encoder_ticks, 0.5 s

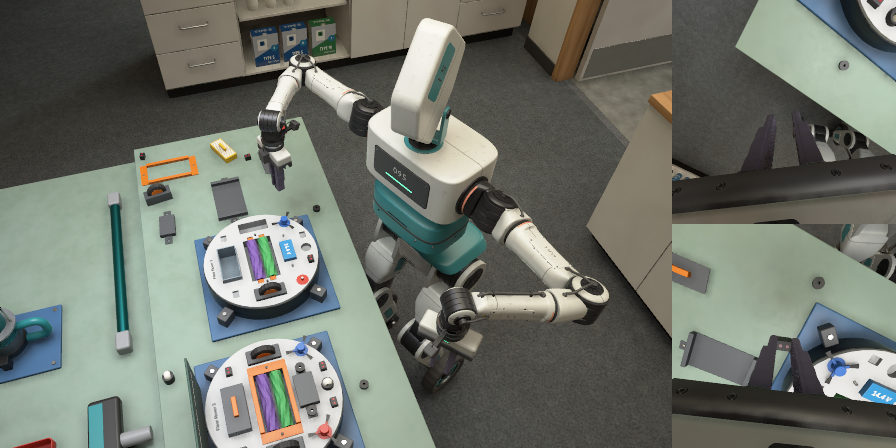R joints 104 94 -96 133 -86 96 45, 291 -382 139, 0 -1 -100, 11 99 -1, 21. L joints 113 78 -97 111 100 -103 52, 382 399 208, 0 0 -100, 32 -95 0, 25. Torso joints 363. Base. Camera 948 705 1440, -41 -50 -77, -77 64 -1
3229,3123,952,3561,1070,3145,2559,21,3332,2939,942,3305,3183,879,2638,25,363,0,0,2048

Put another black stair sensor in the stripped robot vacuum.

3236,2843,949,3556,1118,3090,2954,0,3332,2940,942,3306,3183,880,2638,25,364,0,0,2048
